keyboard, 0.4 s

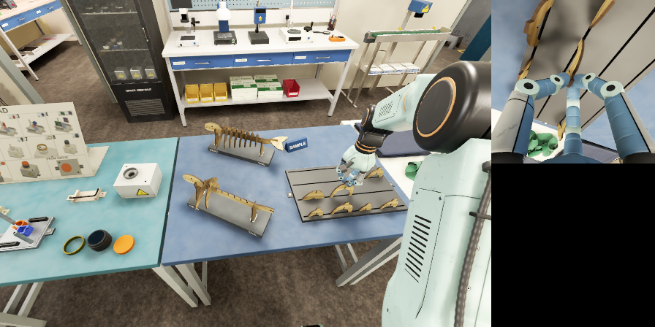R 363 577 462, 0 100 -4, -12 4 99, 2, tips 0 -13 147, 7 3 146, -5 3 147. Base. Camera 662, 0 73 69, 100 0 0

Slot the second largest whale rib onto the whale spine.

> d1 r10 s1 x2
